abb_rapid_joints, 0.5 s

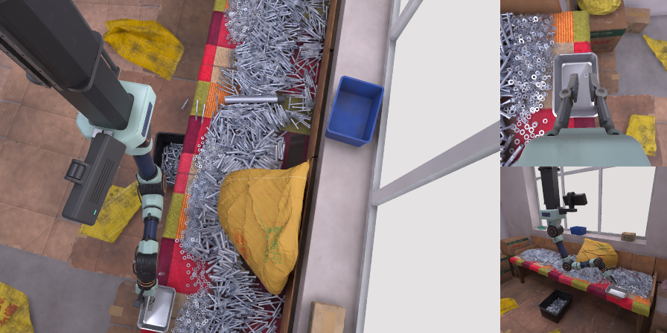R joints -12 12 100 -10 -68 -167, 559 84 128, 70 -1 -72, -1 -100 0, 18. Torso joints 14. Base. Camera 339 441 1835, -22 -4 -97, -18 98 0
MoveAbsJ [-12.2,12.0,99.6,-9.6,-68.3,-167.2], vmax, fine, tool0;
g_MoveTo 18.2;
Set_torso [13.9];
Set_base [0.0,0.0,0.0];

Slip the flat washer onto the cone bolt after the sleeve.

MoveAbsJ [-9.4,22.9,77.8,-5.0,-70.2,-170.2], vmax, fine, tool0;
Set_base [-0.2,0.0,0.0];
